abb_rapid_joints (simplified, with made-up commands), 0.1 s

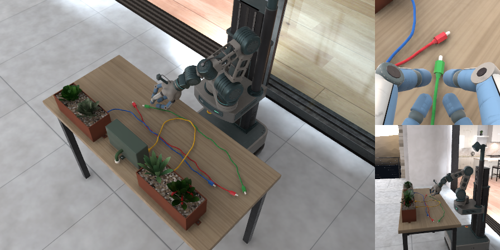R joints -57 72 -23 145 25 19 155, 433 -79 63, 43 -53 -73, -87 -3 -49, 28, tips 0 -24 158, 23 0 157, 0 23 158, -24 0 157. Torso joints 363. Camera 1175 915 1415, -43 -45 -78, -72 70 -1
MoveAbsJ [-56.8,72.0,-23.1,145.2,25.2,18.9,154.7], v10, fine, tool0;
g_MoveTo 28.0;
Set_thumb [0.0,-24.0,157.8];
Set_index [23.3,0.0,157.3];
Set_middle [0.0,23.0,157.6];
Set_ring [-23.6,0.0,157.1];
Set_torso [362.6];

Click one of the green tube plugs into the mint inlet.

MoveAbsJ [-57.0,71.8,-22.8,145.1,25.8,19.0,154.8], v20, fine, tool0;
g_MoveTo 27.8;
Set_index [24.1,0.0,157.3];
Set_middle [0.0,23.4,157.7];
Set_ring [-24.6,0.0,157.9];
